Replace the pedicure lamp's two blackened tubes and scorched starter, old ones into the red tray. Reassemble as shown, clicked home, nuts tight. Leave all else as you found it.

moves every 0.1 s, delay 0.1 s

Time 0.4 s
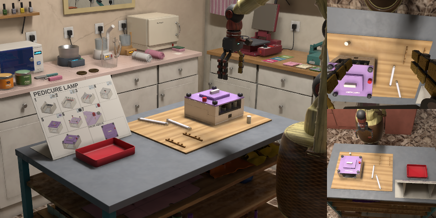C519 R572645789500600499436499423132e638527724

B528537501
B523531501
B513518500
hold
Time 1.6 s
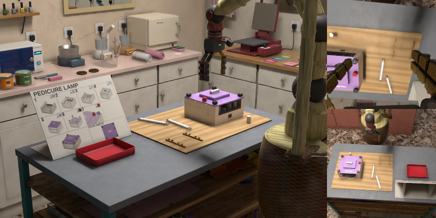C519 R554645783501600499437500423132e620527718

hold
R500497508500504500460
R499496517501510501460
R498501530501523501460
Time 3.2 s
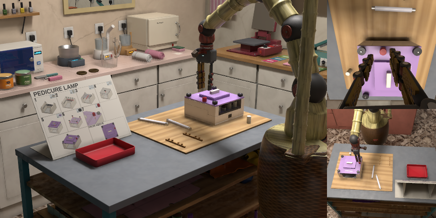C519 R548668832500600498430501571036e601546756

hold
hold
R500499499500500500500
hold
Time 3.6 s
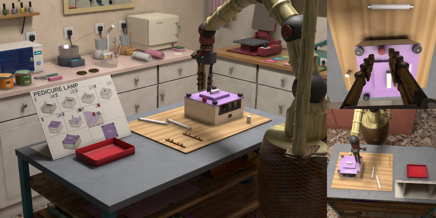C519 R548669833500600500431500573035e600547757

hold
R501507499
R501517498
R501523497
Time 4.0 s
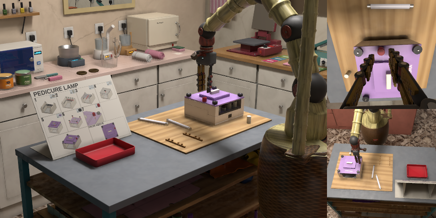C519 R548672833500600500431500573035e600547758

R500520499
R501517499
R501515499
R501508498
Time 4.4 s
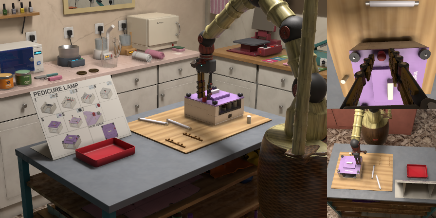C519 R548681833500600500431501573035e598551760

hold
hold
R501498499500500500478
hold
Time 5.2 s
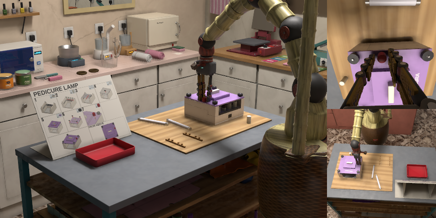C519 R548682832500600500431500573030e597552761

hold
hold
hold
hold
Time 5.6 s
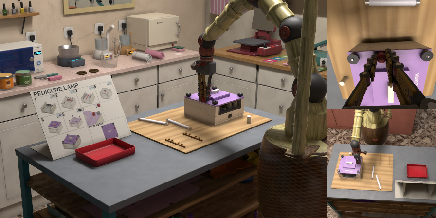C519 R548682833500600500431500573021e597552761

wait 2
R501496499
R501494499
hold
R501493499
hold
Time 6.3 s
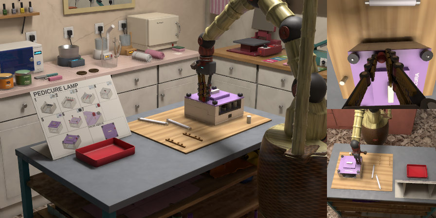C519 R548681833500600500431500573020e598551761

hold
hold
R500486499
R500474497501501500500
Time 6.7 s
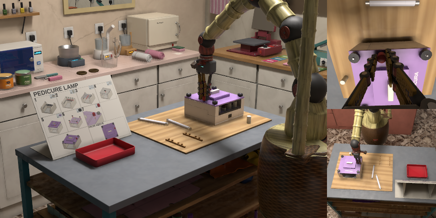C519 R548681833500600500431500573020e598551760

R500469488501503500500
R500479474500507500500
R498496458499512500500
R497513446499516500500
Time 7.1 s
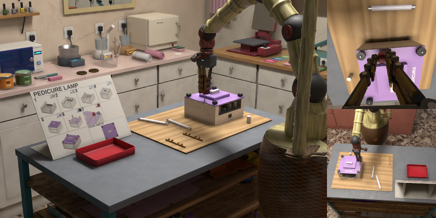C519 R548671826500600501437499577020e601544752

R497531443499518500500
R498543449499519500500
R499553461499520501500
R499556472500519501500
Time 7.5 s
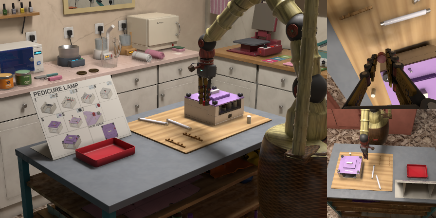C519 R547685805501600500458500591020e597545747

R500551483500514501500
R501542492500510501500
R502529497
R502518499
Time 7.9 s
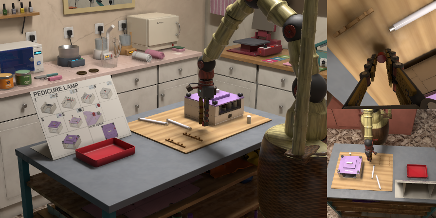C519 R547704799501600500475500597020e591552751

R501508500
R501501500500500500500
hold
hold
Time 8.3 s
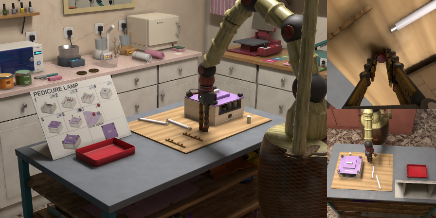C519 R547709799500600500477500597020e590554753

R501500500500500500515
hold
hold
hold
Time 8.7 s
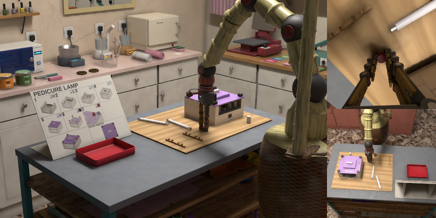C519 R547709799500600500477500597021e590554753

hold
hold
R501498499
hold
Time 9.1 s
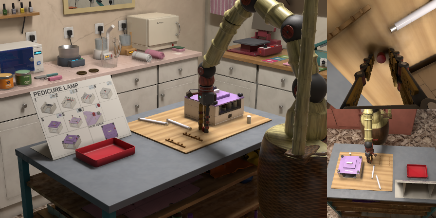C519 R547709799500600500477500597036e590555753

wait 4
R501497499
hold
hold
hold
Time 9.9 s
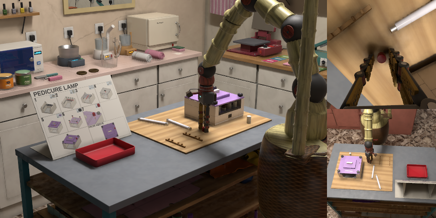C519 R547709799500600500477500597036e590554753

R501486500
R502473500500501500500
R502455501501508501500
R505446502500517500500
R506438510500524500500
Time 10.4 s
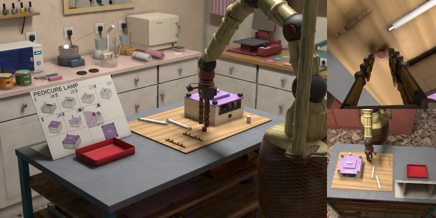C519 R547697799499600501484499599036e596546746

R511440517499527500500
R517448527499527500500
R523460535499526500500
R526480539499524499500
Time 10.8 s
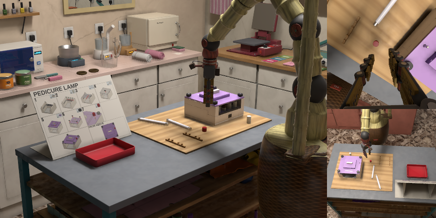C519 R551676805499600501515500599036e604540742

R524499537500521499500
R517512525500514499500
R509515513501507500500
R504510503
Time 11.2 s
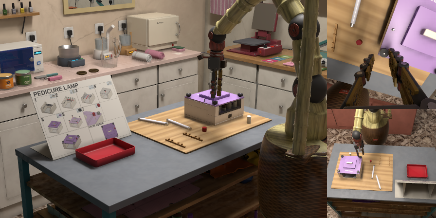C519 R559674819500600499542501591036e606541749

hold
hold
hold
hold
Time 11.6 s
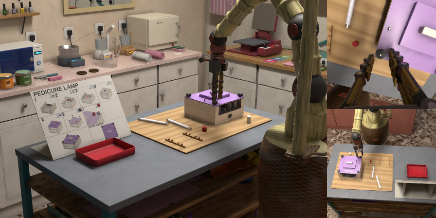C519 R560676820500600500544500590036e606542750

hold
R500504499
R500510498
R501513498
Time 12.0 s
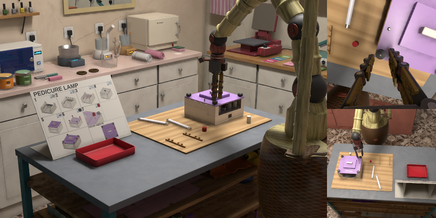C519 R560678820500600500544500590036e605543751

R501511498
R501506498
hold
R500499499500500500500
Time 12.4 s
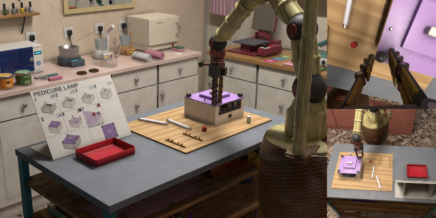C519 R560682820500600500544500590036e605544752

R501499499500500500483
hold
R501498499
hold
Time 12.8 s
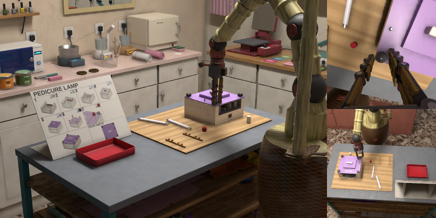C519 R560682820500600500544500590036e604544752

hold
hold
hold
hold
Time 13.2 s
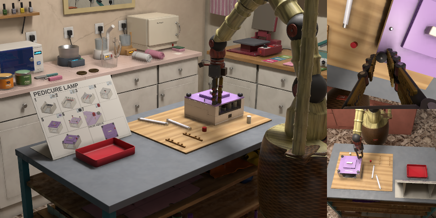C519 R560682820500600500544500590026e604544752

hold
hold
R500498499500488500500
R500498499500474500500
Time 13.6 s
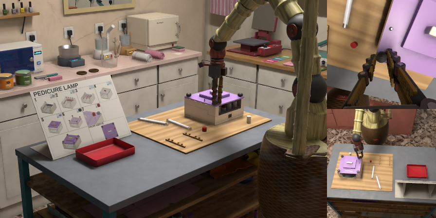C519 R560682820500600500539500592026e604544752

R500498499500457500500
R500498499500446499500
R500498499500440499500
R500498498500438500500
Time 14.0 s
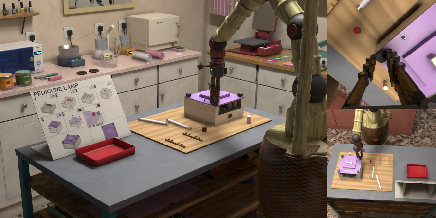C519 R560682820500600500482500598026e604544752

R500498497500438500500
R500498497500439500500
R501498496500439500500
R501498496500438499500
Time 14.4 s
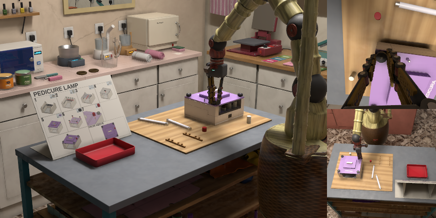C519 R560682820500600500409500540026e604544752

R502498496500438499500
R502498495500438499500
R503498495500438499500
R503498496500438498500
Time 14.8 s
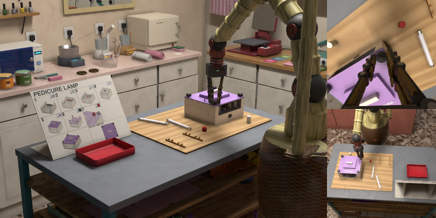C519 R559682820499600501410499456026e605544752

R504498496500439498500
R504499496499439498500
R504499497500438498500
R504499497500438498500
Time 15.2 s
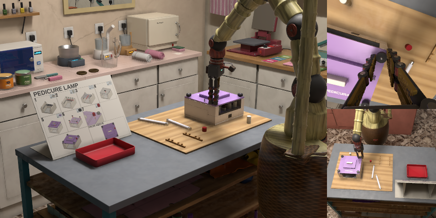C519 R559682820499600501465500406026e605544752

R504499498500438498500
R504499498501438498500
R504499498501438498500
R504499499501439498500
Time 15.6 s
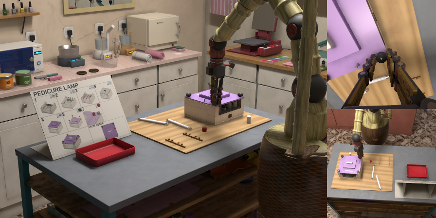C519 R559682820499600500549500413025e605544752

R504499499501439499500
R504499499501440499500
R503499500501450499500
R503498500501463499510
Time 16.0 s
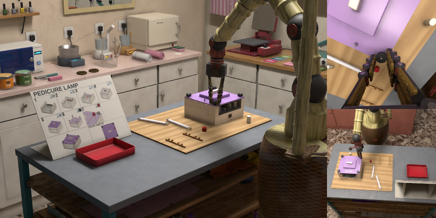C519 R559682819499600500599501485025e605544752

R503498500500480499500
hold
hold
R502499500501500499500
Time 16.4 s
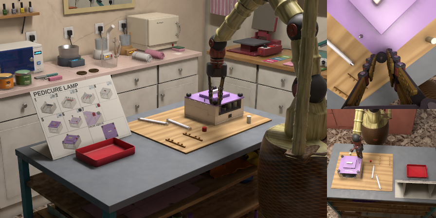C519 R560682819499600499600501503030e605544752

R501499500
hold
hold
hold
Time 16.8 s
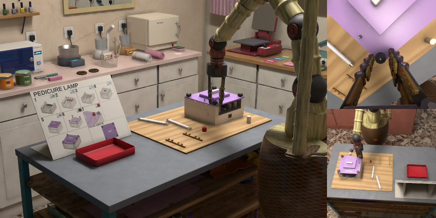C519 R560682820500600500600500504036e605545752

hold
hold
R501498498
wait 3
R500499499500512500500
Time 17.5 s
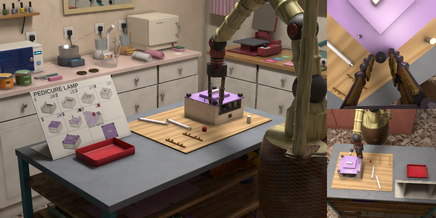C519 R560682819500600500600500503036e605544752

R500499499500526500500
R501498499500543501500
R501498499500554501500
R501498499500560501500
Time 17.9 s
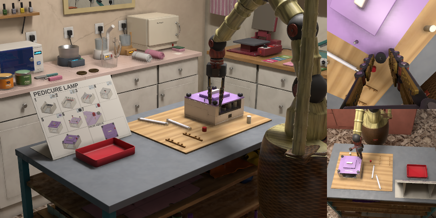C519 R560682819500600500596500471036e605544752

R500499499499561500500
R500498499499562500500
R500498499500562500500
R501498499500562501500
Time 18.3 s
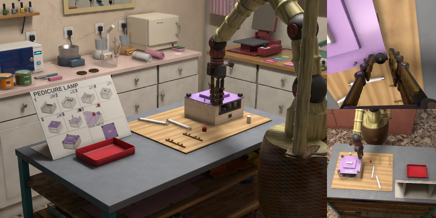C519 R560682819500600500531499405036e604545752

R501499499500561501500
R501498499500561501500
R501498499500561500500
R501498499500562500500
